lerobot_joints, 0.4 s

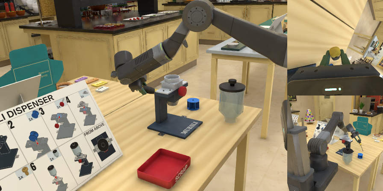R joints -2 76 44 -43 75 10, 758 -165 871, -9 -66 -75, 20 -75 63, 33. Torso joints 489. Base. Camera 281 1008 1325, 35 -86 -36, -93 -36 -6
{"j1.pos": -2.4, "j2.pos": 76.0, "j3.pos": 43.5, "j4.pos": -42.8, "j5.pos": 74.7, "j6.pos": 9.9, "grip.pos": 30, "t1.pos": 489.5, "forward.pos": 0.0, "left.pos": 0.0, "turn_left.pos": 0.0}

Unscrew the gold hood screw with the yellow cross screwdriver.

{"j1.pos": -0.3, "j2.pos": 72.0, "j3.pos": 45.4, "j4.pos": -50.3, "j5.pos": 74.2, "j6.pos": 53.3, "grip.pos": 0, "t1.pos": 489.5, "forward.pos": 0.0, "left.pos": 0.1, "turn_left.pos": 0.0}
